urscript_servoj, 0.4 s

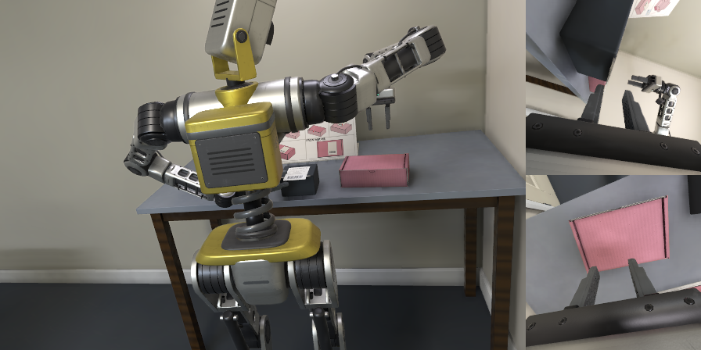R joints 111 53 -121 82 108 -83 35, 483 -346 186, -9 1 -100, 19 98 0, 45. L joints 55 40 -119 118 -72 -48 36, 340 -20 89, 59 -80 -7, 11 -1 99, 30. Torso joints 432. Base. Camera -873 -228 571, 91 21 -35, 15 -97 -17
servoj([1.9454, 0.9165, -2.1189, 1.4299, 1.8816, -1.4403, 0.6080]) # right
rq_move(150) # right
servoj([0.9676, 0.6957, -2.0756, 2.0601, -1.2536, -0.8349, 0.6205]) # left
rq_move(186) # left
set_torso([0.432])
set_base([0.000, 0.000, 0.0000])

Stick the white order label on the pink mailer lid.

servoj([0.9967, 0.6266, -2.0337, 2.0241, -1.0492, -0.7610, 0.6084]) # left
set_base([0.000, 0.000, -0.0001])
